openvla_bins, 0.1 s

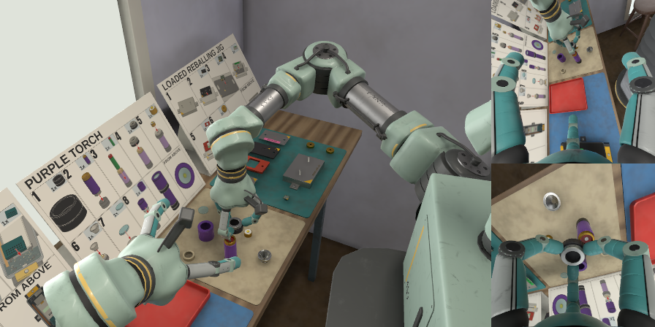R -25 141 966, 2 79 61, -98 13 -13, 32, tips 0 -24 133, 20 13 131, -21 12 132. L -97 140 662, 25 1 97, 96 11 -25, 142, tips 0 82 147, 71 -41 147, -71 -41 147. Camera 794, -1 -79 -61

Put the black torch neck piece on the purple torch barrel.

128 128 128 128 128 128 30 128 128 128 128 128 128 128 128 128 128 128 128 128 128 128 255 128 128 128 128 128 128 128 128 128
